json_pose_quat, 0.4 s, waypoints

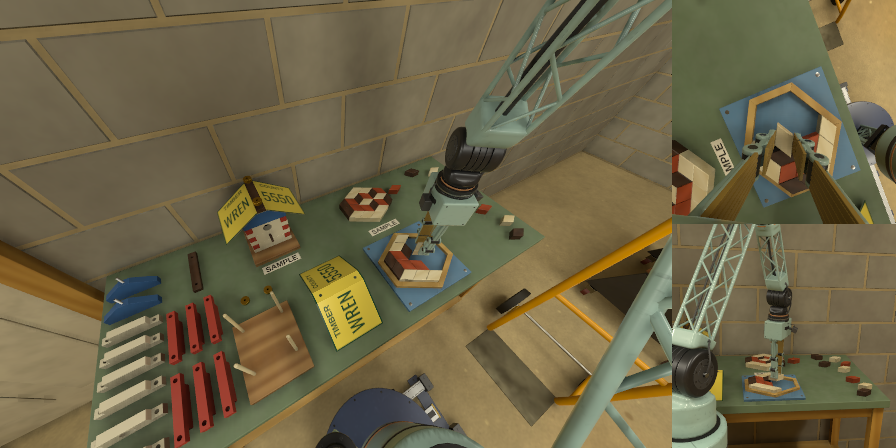R 542 229 77, 0 0 -100, -86 -51 0, 33. Base. Camera 45 250 671, 54 34 -77, 53 -85 0
{"arm": {"position": [0.542, 0.229, 0.077], "rotation": [0.001, -0.868, 0.497, 0.000], "gripper": 0.033}, "base": [0.000, 0.000, 0.000]}

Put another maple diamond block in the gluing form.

{"arm": {"position": [0.541, 0.229, 0.053], "gripper": 0.025}}
